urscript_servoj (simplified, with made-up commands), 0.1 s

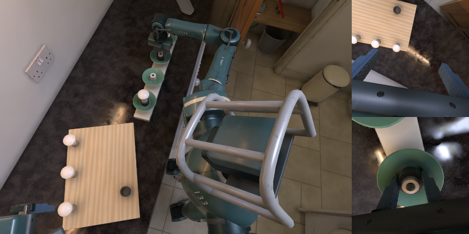R joints 85 122 -90 98 -89 86 91, 163 -647 80, -2 -2 -100, -91 42 1, 40. L joints 152 5 -135 51 -24 110 -148, 446 101 476, 0 0 -100, 0 100 0, 110. Torso joints 422. Base. Camera 227 49 903, -11 -38 -92, -99 12 7
right: servoj([1.4800, 2.1342, -1.5653, 1.7153, -1.5601, 1.5026, 1.5905])
right: rq_move(162)
left: servoj([2.6525, 0.0826, -2.3499, 0.8844, -0.4228, 1.9191, -2.5849])
left: rq_move(0)
set_torso([0.422])
set_base([0.000, 0.000, 0.0000])

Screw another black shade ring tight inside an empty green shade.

right: servoj([1.4698, 2.1340, -1.5634, 1.7216, -1.5572, 1.4886, 1.9812])
right: rq_move(171)
left: servoj([2.6514, 0.0838, -2.3505, 0.8861, -0.4232, 1.9168, -2.5850])
